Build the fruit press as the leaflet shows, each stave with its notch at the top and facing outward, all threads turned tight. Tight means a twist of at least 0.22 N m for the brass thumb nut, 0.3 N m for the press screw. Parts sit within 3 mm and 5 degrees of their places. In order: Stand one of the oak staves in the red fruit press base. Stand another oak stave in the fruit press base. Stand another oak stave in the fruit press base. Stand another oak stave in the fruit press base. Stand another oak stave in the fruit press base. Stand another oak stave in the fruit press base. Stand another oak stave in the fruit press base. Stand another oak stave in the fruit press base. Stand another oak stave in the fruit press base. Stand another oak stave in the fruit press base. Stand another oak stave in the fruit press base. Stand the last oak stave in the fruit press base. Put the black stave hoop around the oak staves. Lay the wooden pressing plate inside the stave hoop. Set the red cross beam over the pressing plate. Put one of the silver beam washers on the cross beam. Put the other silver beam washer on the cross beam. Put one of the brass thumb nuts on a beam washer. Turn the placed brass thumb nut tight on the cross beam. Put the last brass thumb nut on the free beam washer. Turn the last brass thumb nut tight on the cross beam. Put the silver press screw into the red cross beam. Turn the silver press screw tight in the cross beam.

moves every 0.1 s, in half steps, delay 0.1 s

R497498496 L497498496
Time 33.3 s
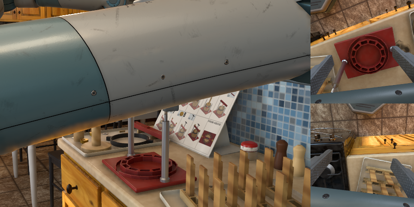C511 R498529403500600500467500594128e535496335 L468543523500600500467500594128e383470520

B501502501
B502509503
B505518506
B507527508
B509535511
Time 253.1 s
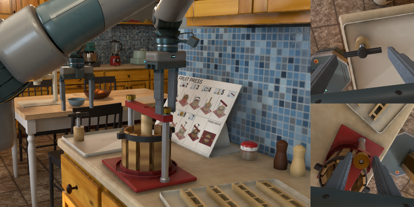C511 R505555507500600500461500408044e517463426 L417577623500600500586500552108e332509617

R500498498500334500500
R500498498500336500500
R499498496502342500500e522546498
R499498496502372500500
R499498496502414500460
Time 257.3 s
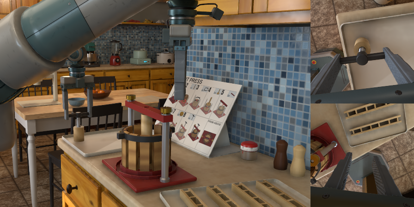C511 R515540463500600501487501401044e514468377 L417586622500600500585500552089e332512617

R530518347e464566360 L499470496
R526508366 L500442498
R516504406 L498416498
R509500446 L500402498
R504500477 L505390491500490500500
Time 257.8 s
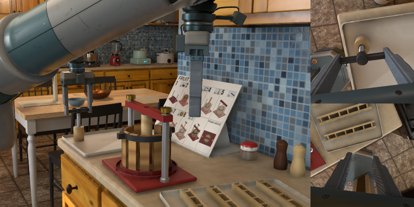C511 R520542439499600501487501401044e508479355 L417576622500600500585500553089e332510617

L513382483500480500500e525462504
L532374462500466500500
L550372439500458500500
L571378415500452500500
L584388400500450500500
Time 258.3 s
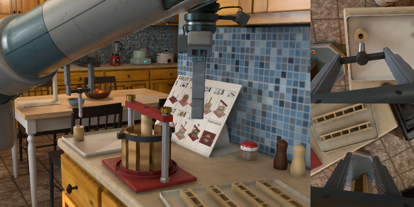C511 R520542439500600500487500401044e508479354 L424553615501600500572499569089e340501618

L593400393498450500500e616422502
L597406390498450500500
L598412388498448500500
L598416384500448500500
L601424381500448500500e631416469
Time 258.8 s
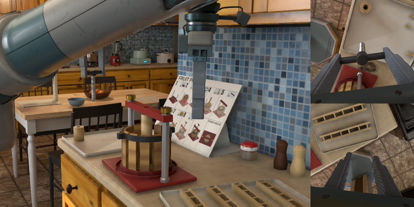C511 R521543439500600500487500401044e508479354 L441536596500600500547500588089e364486617

L605432378500448498500e633416459
L607442376500448498500e634420451
L608452374500448498500e636428442
L610462372500448498500e637436434
L610470372500448498500e637440424
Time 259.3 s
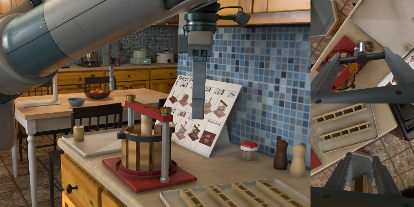C511 R521543438500600500487500401044e508479354 L465524570500600500510500599089e390471608

L612480371500448498500e634448418
L610488372500450498500e633456410
L610502372500450498500e628466407
L603514379498452498500e620478408
L583532403498458498500e599492424
